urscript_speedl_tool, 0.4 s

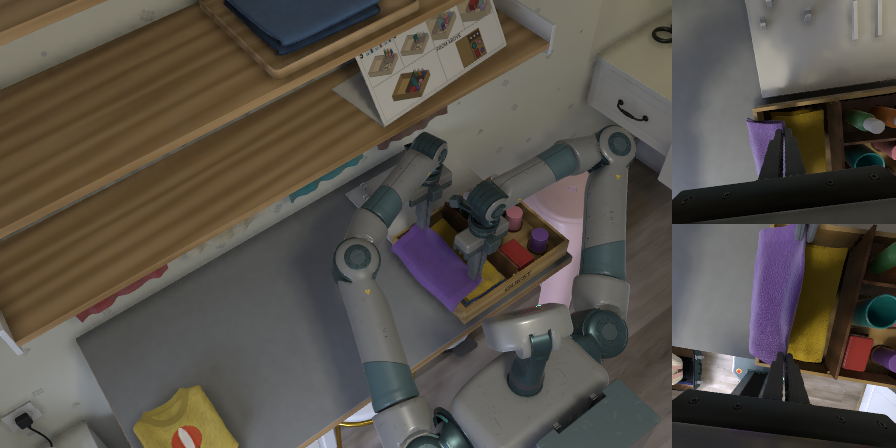R 218 1468 1011, -5 100 -4, 82 6 57, 5. L 105 1468 1178, -5 100 -3, 82 6 57, 5. Base. Camera 1588, -7 78 63, 100 8 0

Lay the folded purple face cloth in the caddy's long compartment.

speedl(in_tool([0.001, 0.089, 0.034, -0.10, 0.01, 0.00]), a=5) # right
rq_move(250) # right
speedl(in_tool([-0.001, 0.090, 0.033, -0.10, 0.01, -0.01]), a=5) # left
rq_move(251) # left
set_base([0.000, 0.000, 0.000])
